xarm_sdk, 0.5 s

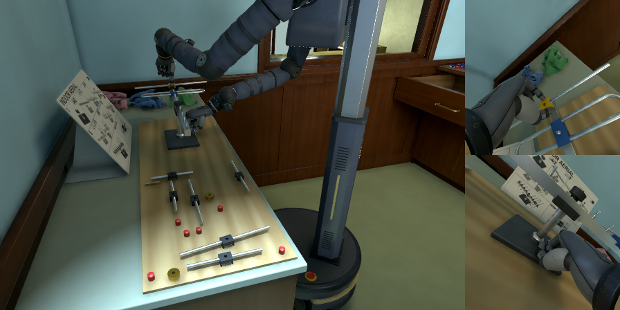R 473 165 790, 26 24 -93, 71 60 35, 0, tips 34 68 98, 20 42 63, 5 40 64, -10 37 58, -22 37 55. L 629 42 959, -1 0 -100, -64 77 1, 8, tips 16 -30 124, 15 -62 125, 7 -45 63, -10 -43 56, -22 -42 51. Base. Camera -166 1140 1298, 37 -80 -46, -91 -42 -1
right.set_servo_cartesian([473.4, 164.7, 790.3, 159.2, -1.0, 130.5])
right.set_gripper_position(0)
right.move_thumb(34.1, 67.7, 98.4)
right.move_index(20.3, 42.4, 63.3)
right.move_middle(5.2, 40.1, 63.9)
right.move_ring(-9.8, 37.3, 58.4)
right.move_little(-22.1, 37.4, 54.5)
left.set_servo_cartesian([629.5, 41.6, 959.2, 179.6, -0.5, -140.5])
left.set_gripper_position(75)
left.move_thumb(15.7, -30.0, 124.3)
left.move_index(15.3, -61.8, 125.3)
left.move_middle(6.7, -45.1, 62.6)
left.move_ring(-10.3, -43.2, 56.0)
left.move_little(-22.0, -41.8, 50.5)
base.move(0.0, 0.0, 0.0)

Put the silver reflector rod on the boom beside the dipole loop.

right.set_servo_cartesian([473.5, 160.9, 775.4, 160.1, 0.0, 130.2])
right.move_thumb(33.0, 59.7, 105.2)
right.move_index(20.3, 41.7, 64.3)
right.move_middle(5.2, 39.9, 64.2)
right.move_little(-21.6, 37.3, 55.2)
left.set_servo_cartesian([631.5, 42.4, 947.6, 179.6, -0.6, -140.5])
left.set_gripper_position(0)
left.move_thumb(17.1, -43.0, 120.8)
left.move_index(17.4, -49.4, 121.1)
left.move_ring(-10.5, -43.5, 55.9)
left.move_little(-21.6, -41.8, 50.4)
base.move(-0.1, 0.1, 0.0)
